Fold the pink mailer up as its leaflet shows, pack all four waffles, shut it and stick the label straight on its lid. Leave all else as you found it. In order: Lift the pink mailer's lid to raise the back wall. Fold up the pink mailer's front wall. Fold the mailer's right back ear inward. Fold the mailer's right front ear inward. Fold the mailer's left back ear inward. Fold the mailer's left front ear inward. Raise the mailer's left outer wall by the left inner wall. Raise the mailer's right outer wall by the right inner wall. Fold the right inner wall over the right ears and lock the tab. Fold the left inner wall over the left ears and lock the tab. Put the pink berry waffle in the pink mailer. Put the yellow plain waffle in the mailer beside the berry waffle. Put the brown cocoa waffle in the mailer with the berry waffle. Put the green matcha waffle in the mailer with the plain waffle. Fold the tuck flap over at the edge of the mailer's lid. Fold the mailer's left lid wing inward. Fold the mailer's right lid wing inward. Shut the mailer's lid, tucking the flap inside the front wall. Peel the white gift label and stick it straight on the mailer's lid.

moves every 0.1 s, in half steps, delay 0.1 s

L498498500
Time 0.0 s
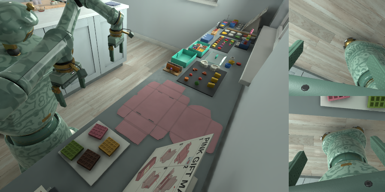C542 R436609367500600500468500405110e418565298 L468615466501600500467500405110e408550506

R498494500 L498494500e497490497
R496482501e487472503 L498482501e492472492
R495466503500500498500e476450504 L496468501500500498500e488452489
R495454503e471440507 L494454500e488440489
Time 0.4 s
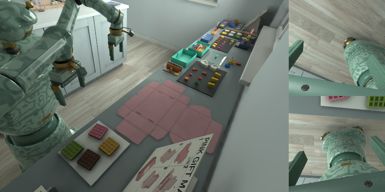C542 R436607367500600500468500405110e416562298 L468612466501600500467500405110e408547505

R496444499499500498500e471436509 L496446501e489438487
R498448500e473442508 L500448502498500500500e492444490
R498456500e478450507 L500456500e495450495
R500460500e480452507 L500458500e499452498
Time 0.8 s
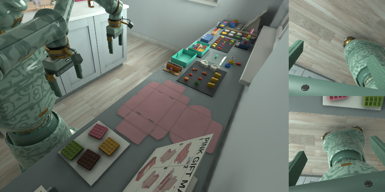C542 R436596367502600500468500405110e410549300 L467601466502600500467500405110e405534503

R500456500e480452507 L498458500e500452498
R500454500e480450507 L500456500e501450496
R500456500e480452507 L500456500e501452496
R500458500e482452508 L500456500e501454496
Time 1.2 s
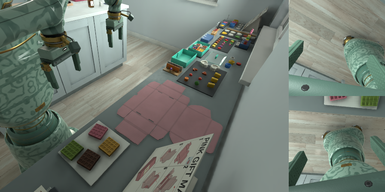C542 R436586367501600500468500405110e406539302 L467592466502600500467500405110e405524502

R500460500e482454508 L500460498e503456497
R500462500502500500500e484456506 L500464498500500500500e505456497
R500474498e488462505 L500474500e509460498
R502488499500500502500e493478504 L502486500500500500500e508476500
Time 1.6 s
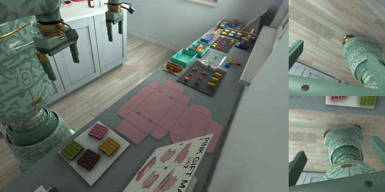C542 R436578367501600500468501405110e402529303 L467584466501600500467500405110e406514501

Re499492504 Le506494500
R502500500500500500500
L500498498500500500500
hold
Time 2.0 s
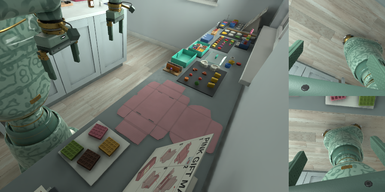C542 R437578367500600500468500405110e402526304 L468583466501600500467500405110e407511501

hold
L498498501
R497500503504502501500
R493502511507506504500e499500498
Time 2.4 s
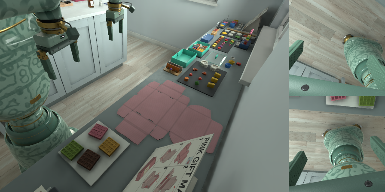C542 R437578367500600500468501405110e401526304 L468583466501600500467500405110e407511501

R491502518511510505500e499500498
R489500526515514506500e499500498
R485500533520518509500e500506494
R483500541526522513500e500508492
